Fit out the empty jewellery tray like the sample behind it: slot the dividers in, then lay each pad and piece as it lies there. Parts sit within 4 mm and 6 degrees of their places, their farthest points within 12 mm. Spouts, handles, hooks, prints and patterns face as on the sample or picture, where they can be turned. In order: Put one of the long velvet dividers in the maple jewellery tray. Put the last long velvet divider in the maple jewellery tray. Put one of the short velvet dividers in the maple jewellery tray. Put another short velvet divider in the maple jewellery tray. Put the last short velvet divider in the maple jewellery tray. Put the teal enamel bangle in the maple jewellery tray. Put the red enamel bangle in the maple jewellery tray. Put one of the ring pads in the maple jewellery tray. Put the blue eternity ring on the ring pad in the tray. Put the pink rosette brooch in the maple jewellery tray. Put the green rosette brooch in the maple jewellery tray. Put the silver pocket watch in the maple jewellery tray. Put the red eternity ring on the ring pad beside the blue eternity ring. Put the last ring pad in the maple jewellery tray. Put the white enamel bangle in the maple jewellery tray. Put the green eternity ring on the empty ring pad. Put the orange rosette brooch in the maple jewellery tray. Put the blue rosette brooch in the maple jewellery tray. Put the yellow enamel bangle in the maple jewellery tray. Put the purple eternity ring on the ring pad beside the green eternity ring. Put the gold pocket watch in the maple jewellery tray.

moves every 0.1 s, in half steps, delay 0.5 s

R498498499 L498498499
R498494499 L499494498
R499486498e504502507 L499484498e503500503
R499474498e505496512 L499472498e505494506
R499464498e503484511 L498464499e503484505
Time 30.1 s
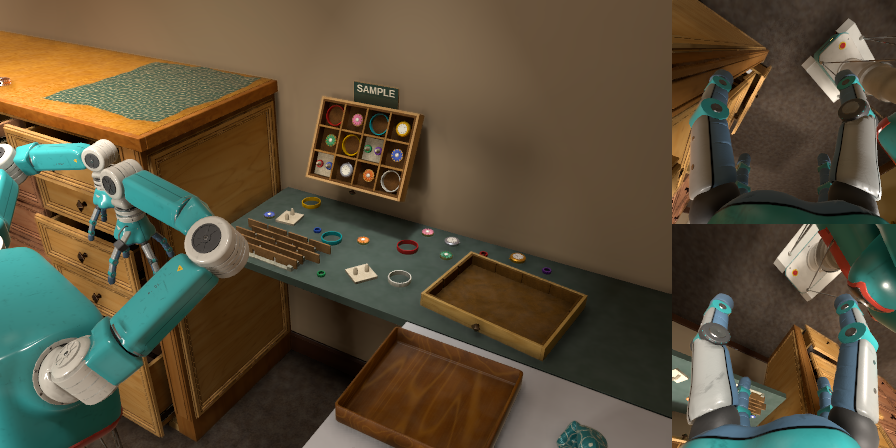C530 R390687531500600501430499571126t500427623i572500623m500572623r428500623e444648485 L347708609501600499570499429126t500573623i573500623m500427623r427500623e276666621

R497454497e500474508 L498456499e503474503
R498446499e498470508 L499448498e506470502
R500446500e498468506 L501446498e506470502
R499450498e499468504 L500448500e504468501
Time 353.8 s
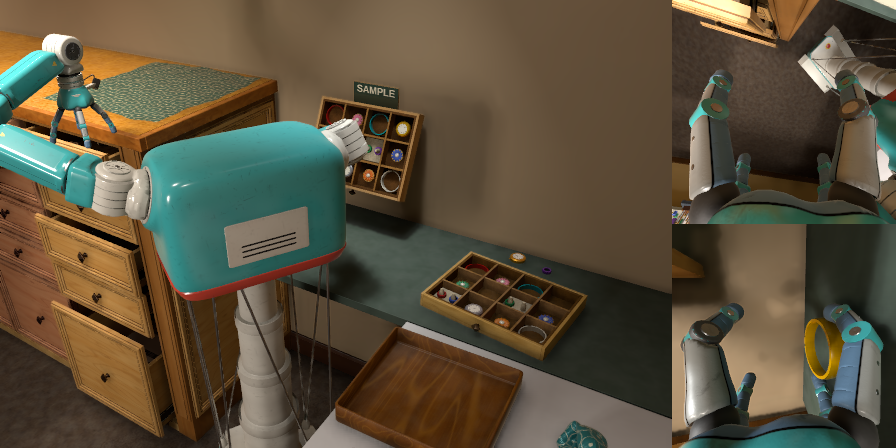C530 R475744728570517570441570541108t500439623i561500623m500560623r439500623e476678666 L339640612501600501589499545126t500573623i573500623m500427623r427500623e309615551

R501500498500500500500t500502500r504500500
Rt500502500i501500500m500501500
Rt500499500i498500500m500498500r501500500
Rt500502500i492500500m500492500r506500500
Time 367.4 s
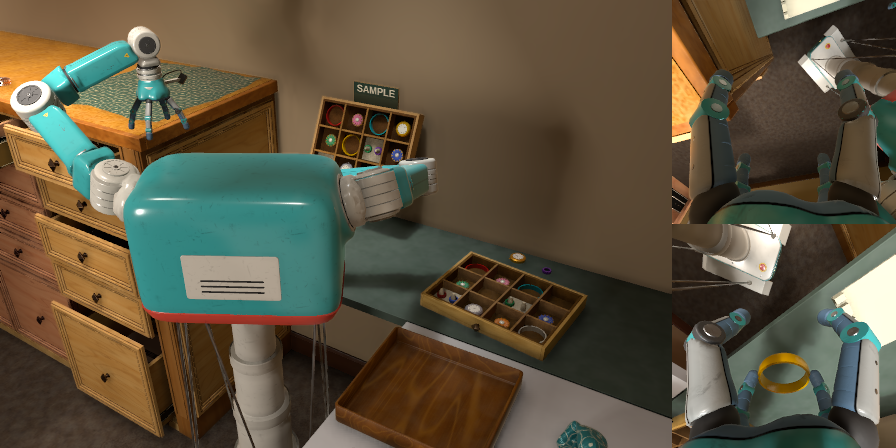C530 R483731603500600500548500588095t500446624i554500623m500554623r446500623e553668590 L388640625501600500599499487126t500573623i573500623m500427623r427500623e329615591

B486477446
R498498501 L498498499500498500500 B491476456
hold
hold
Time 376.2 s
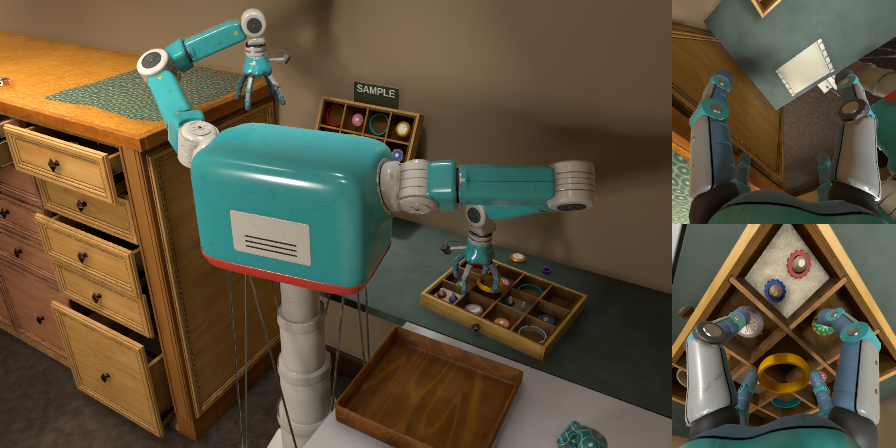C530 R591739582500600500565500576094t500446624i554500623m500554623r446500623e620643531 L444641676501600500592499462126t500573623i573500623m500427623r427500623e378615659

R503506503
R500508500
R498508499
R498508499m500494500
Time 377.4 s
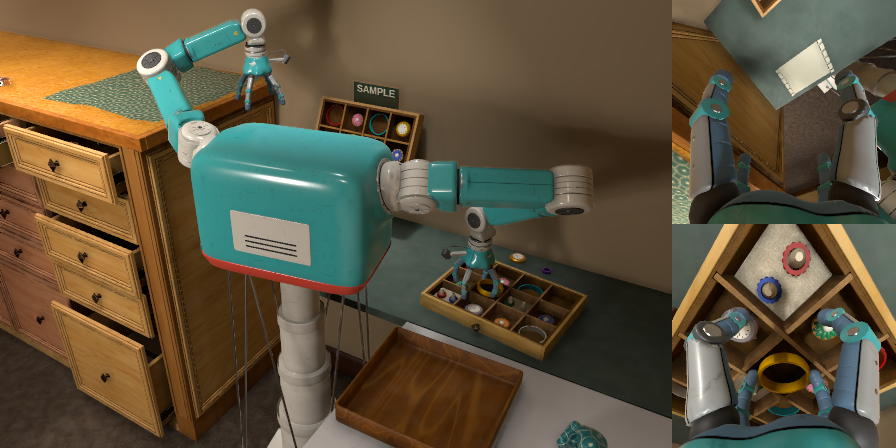C530 R592744583500600500565500576094t500446624i554500623m500554623r446500623e621647533 L444641676501600500592499462126t500573623i573500623m500427623r427500623e378615660

R500508500
R498508499
R498508499
R501508498
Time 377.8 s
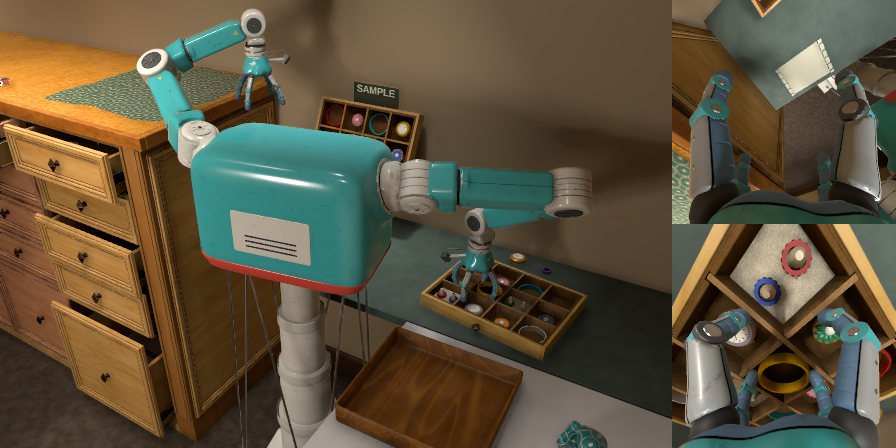C530 R592746583500600500565500576094t500446624i554500623m500554623r446500623e621649534 L444641676501600500592499462126t500573623i573500623m500427623r427500623e378615660

R501506498
hold
hold
Rt500497500i503500500m500498500r503500500
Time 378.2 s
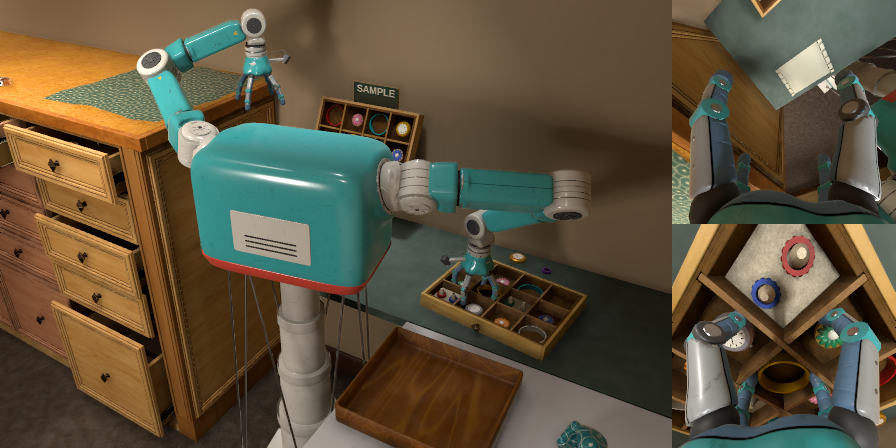C530 R592749583500600500565500576094t500446624i554500623m500554623r446500623e621650535 L444641676501600500592499462126t500573623i573500623m500427623r427500623e378615660

Rt500495500i505500500m500501500r500500501
Rr499500500
Rm500502500r499500500
Rm500502500r499500500
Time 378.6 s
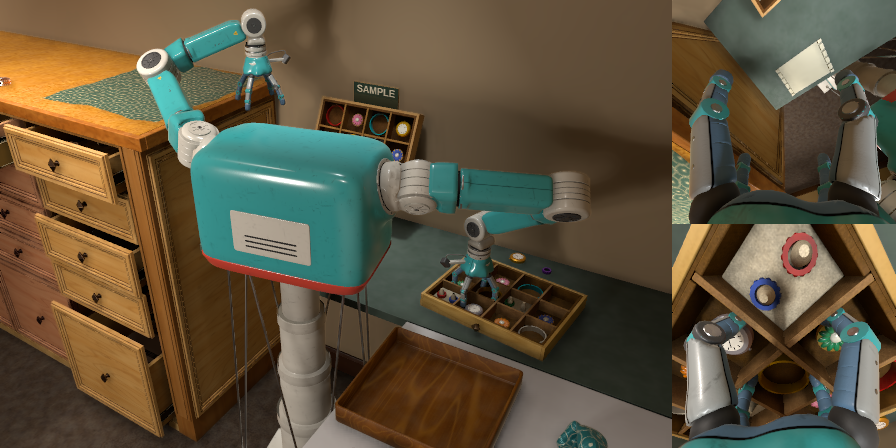C530 R592750583500600500565500576094t500446624i554500623m500554623r446500623e621651535 L444641676501600500592499462126t500573623i573500623m500427623r427500623e378615660

Rm500503500r499500500
Rm500503500r498500500
Rm500504500
Rr498500500
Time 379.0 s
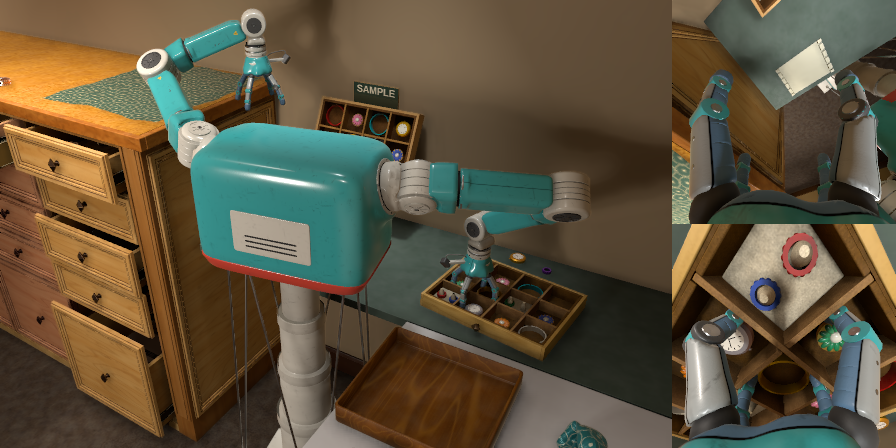C530 R592750583500600500565500576100t500441624i558500623m500555623r444500623e621651535 L444641676501600500592499462126t500573623i573500623m500427623r427500623e378615660

Rm500504499r497500500
Rm500504499
Rm500505499r497500499
Rr497500499
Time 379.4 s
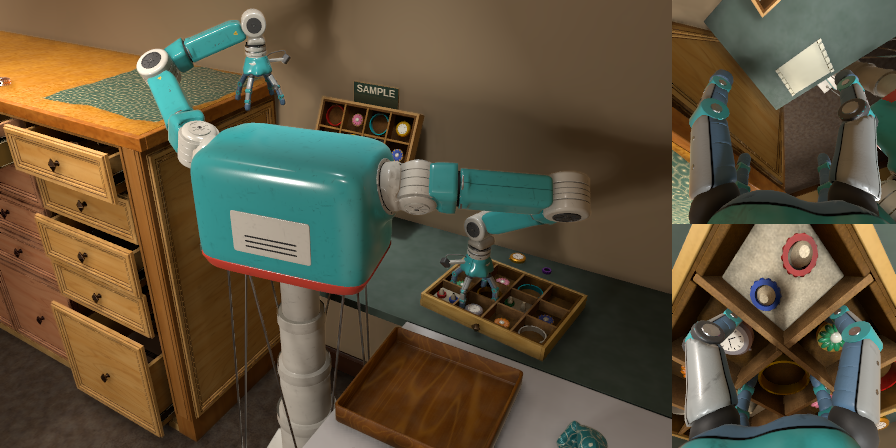C530 R592750583500600500565500576102t500441624i558500623m500556624r444500624e621651535 L444641676501600500592499462126t500573623i573500623m500427623r427500623e378615660

R500496500
R500482500m500506499r496500499
R502462501m500506498
R518448509500494500500m500503499r499500500
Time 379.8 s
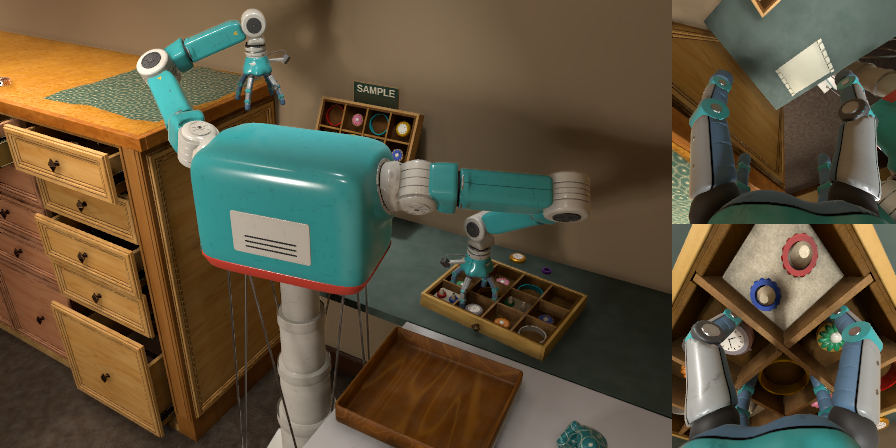C530 R592750583500600500565500576102t500441624i558500623m500557624r443500624e621651535 L444641676501600500592499462126t500573623i573500623m500427623r427500623e378615660

R536444519500486500500m500499500r501500500
R531460515500488500500m500498500
Rm500497500
hold
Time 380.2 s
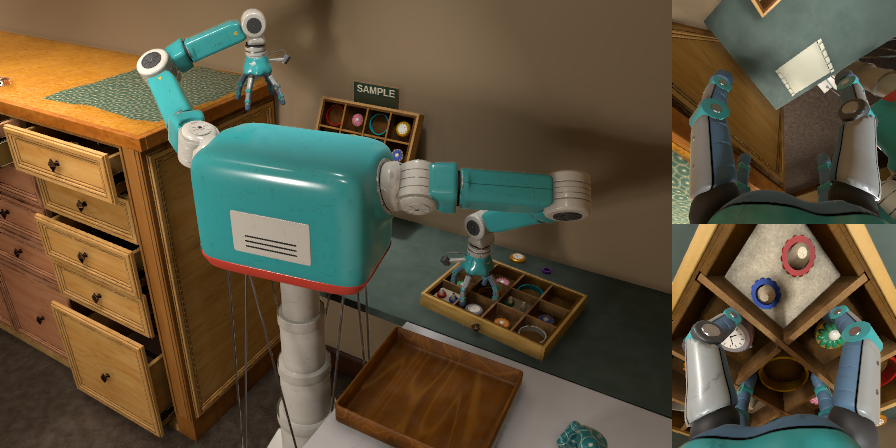C530 R592746583500600500565500576106t500441624i558500623m500561623r440500623e621649534 L444641676501600500592499462126t500573623i573500623m500427623r427500623e378615659

hold
hold
R540494520502486501500t500502500i498500500m500496501r503500501
R580490540502472501500t500510500i490500500m500488501r511500501
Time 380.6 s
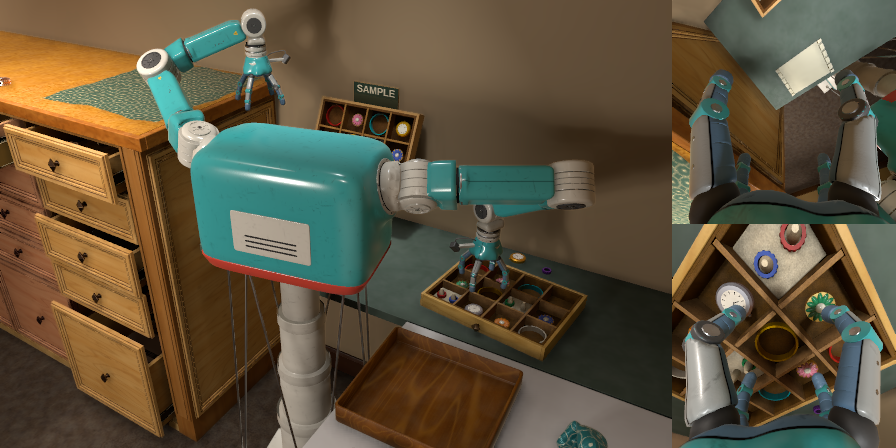C530 R597738586500600500559500580105t500441624i558500623m500560623r441500623e620643532 L444641676501600500592499462126t500573623i573500623m500427623r427500623e378615660

R596492549500466500500t500511500i489500500m500487500r512500500e503494526
R594498550500466500500t500509500i489500500m500488500r511500500e504506530
R594498550500464500500t500506500i489500500m500488500r511500500
R592498548500464500500i488500500m500488500r512500500
R594498548502466499500t500505500i488500500m500489500r512500500
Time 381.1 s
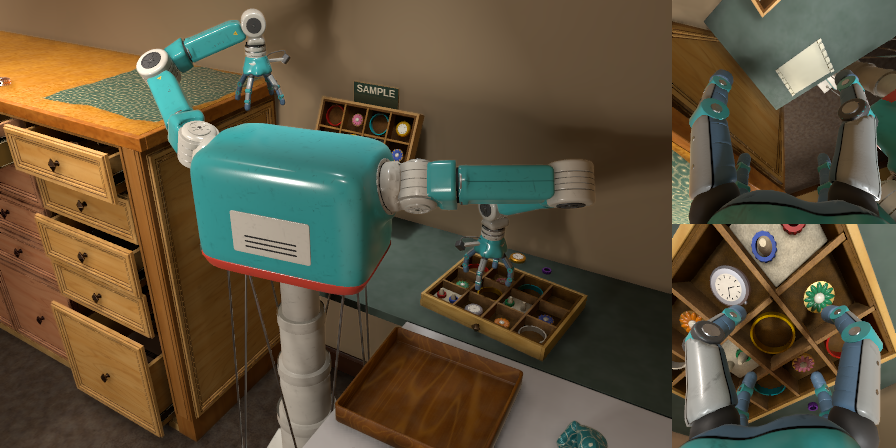C530 R606737590500600500551500586098t500444624i556500623m500555623r444500624e620642533 L444641676501600500592499462126t500573623i573500623m500427623r427500623e378615660

R594502548502466499500t500506500i495500500m500495500r505500500
R587510544501468498500t500511500i494500500m500496500r506500500
R574520538501472498500t500502499i495500499m500495499r505500499
R550528523501482498500t500510497i482500495m500482495r519500495
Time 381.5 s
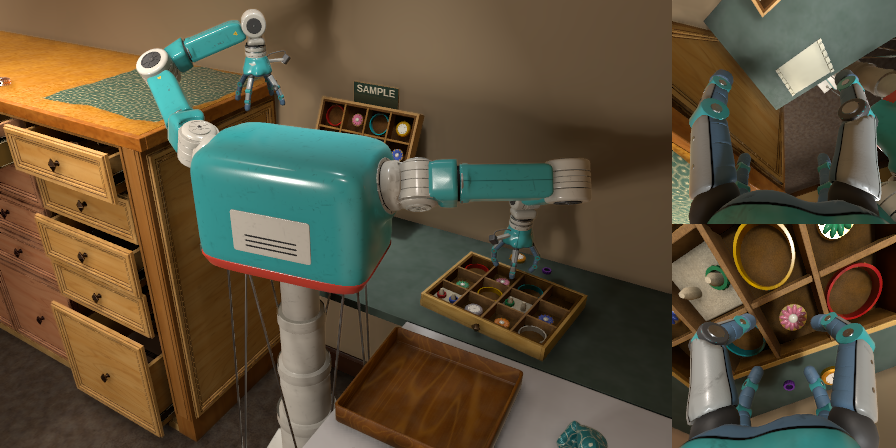C530 R624737600500600500530500595075t500453624i544500623m500542623r456500624e621644538 L444641676501600500592499462126t500573623i573500623m500427623r427500623e378615659

R524530509501490498500t500503500i498500500m500499500r502500500
R508520502t500512498i488500497m500489497r512500497
Rt500501501i507500502m500508502r492500502
hold
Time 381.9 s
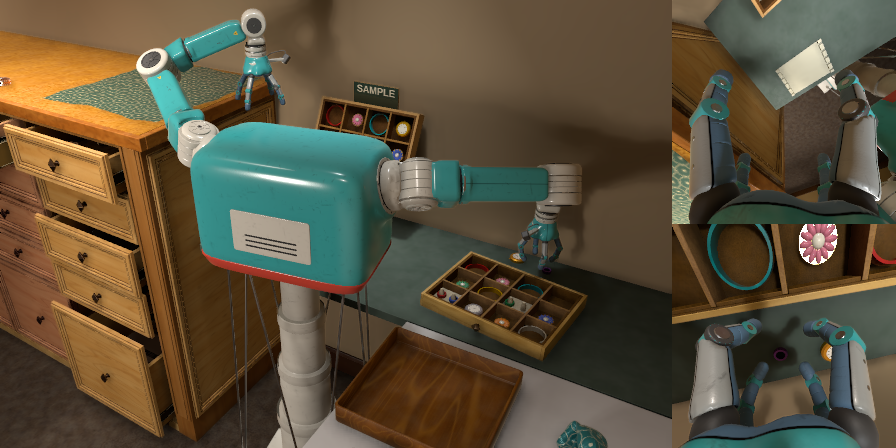C530 R645740611499600500504500600058t500463624i534500623m500534623r466500623e620653552 L444641676501600500592499462126t500573623i573500623m500427623r427500623e378615659

R501498498
hold
hold
hold
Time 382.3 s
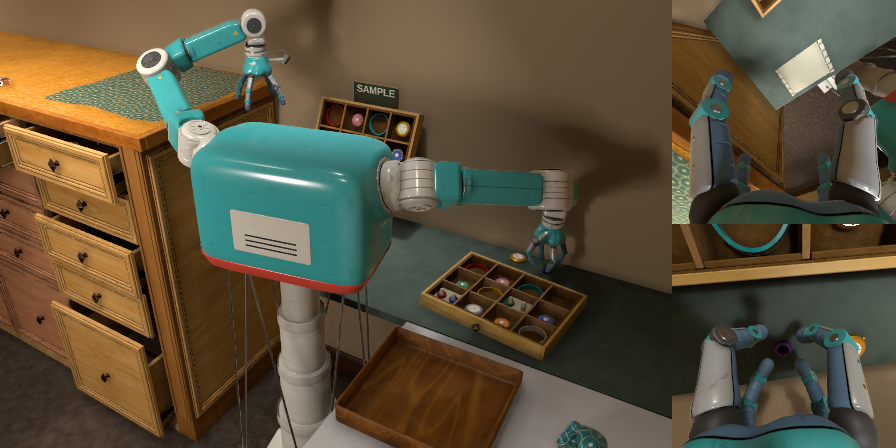C530 R648745612500600500500500600040t500471622i525500621m500525621r476500622e619658555 L444641676501600500592499462126t500573623i573500623m500427623r427500623e378615659

R501516498
R501534498
R499536498
R501528498
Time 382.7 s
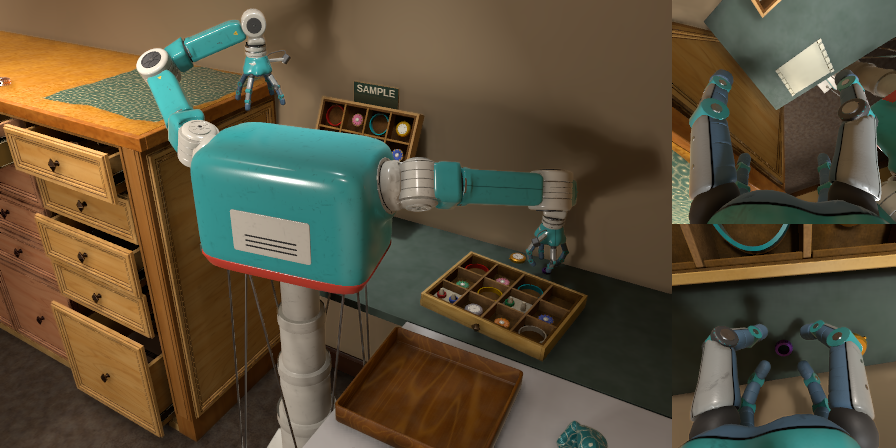C530 R649745612500600500500500600051t500468623i532500623m500532623r468500623e619658555 L444641676501600500592499462126t500573623i573500623m500427623r427500623e378615659

R500514500
hold
hold
Rt500504500i496500500m500496500r505500500
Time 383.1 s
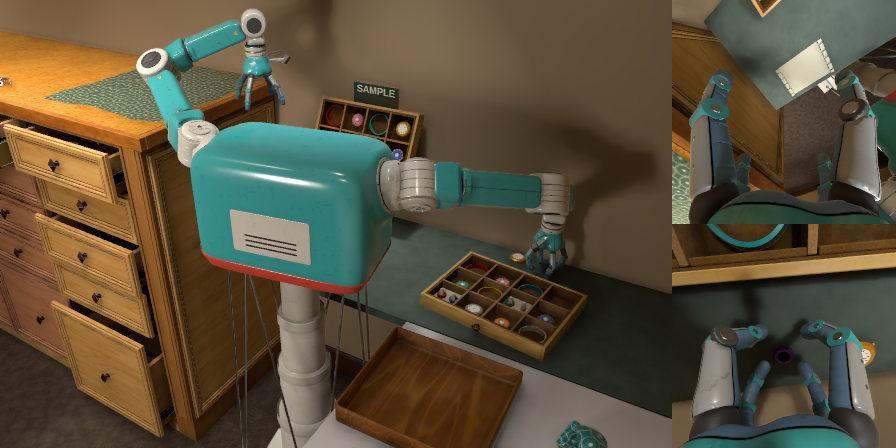C530 R649751612500600500500500600051t500468623i532500623m500532623r467500623e618661557 L444641676501600500592499462126t500573623i573500623m500427623r427500623e378615660

Rt500505500i495500500m500495500
Ri495500500r505500500
Rt500505500i495500500m500495500r505500500
Rt500501500i499500500m500499500r501500500
